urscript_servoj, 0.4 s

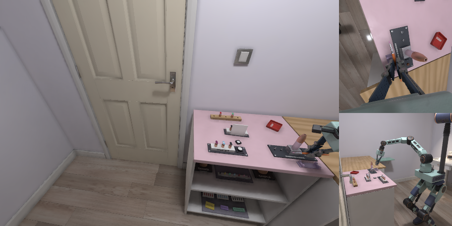R joints -84 -58 -103 85 -55 63 76, 440 -467 91, 31 -8 -95, 95 -5 32, 7. Torso joints 230. Base. Camera 8 140 584, 82 5 -57, 6 -100 0
servoj([-1.4609, -1.0102, -1.8030, 1.4836, -0.9682, 1.0946, 1.3198])
rq_move(242)
set_torso([0.230])
set_base([0.000, 0.000, 0.0000])

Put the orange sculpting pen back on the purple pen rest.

servoj([-1.4808, -1.0945, -1.8445, 1.3994, -0.9581, 1.1081, 1.2596])
rq_move(255)
set_base([0.000, 0.000, 0.0005])
